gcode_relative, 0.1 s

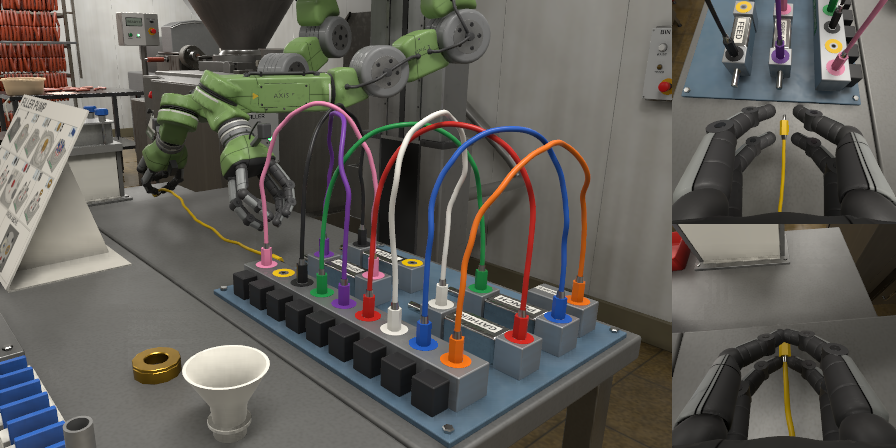R 434 -309 52, -4 -70 -71, -100 6 0, 0, tips 18 -4 145, 18 5 145, -18 10 147, -18 -9 146. L 438 195 83, -2 63 -78, 100 3 0, 18, tips 18 17 147, 18 -17 147, -18 -17 146, -18 17 146. Base. Camera 954 1005 355, -60 -74 -29, -78 63 0

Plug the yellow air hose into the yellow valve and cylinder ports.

T1 G91 G1 X0.2 Y-0.2 Z2.0 A2.5 B0.0 C0.0 S0.0
T2 G91 G1 X0.0 Y-0.9 Z-6.4 A3.5 B0.1 C0.3 S17.9
